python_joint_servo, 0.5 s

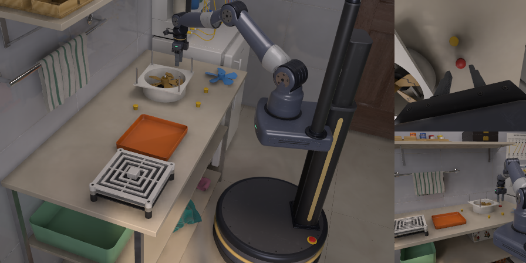R joints 39 68 39 1 73 -27, 557 -399 70, 0 1 -100, -20 -98 -1, 44. Torso joints 501. Base. Camera 401 1614 1087, 1 -81 -58, -100 -7 7
arm.servo_j([0.680, 1.184, 0.685, 0.011, 1.278, -0.479])
arm.gripper.move(0.044)
torso.move(0.501)
base.move(0.000, 0.000, 0.000)

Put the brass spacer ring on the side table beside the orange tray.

arm.servo_j([0.548, 1.002, 0.828, 0.011, 1.318, -0.347])
arm.gripper.move(0.031)
base.move(0.000, 0.000, 0.001)
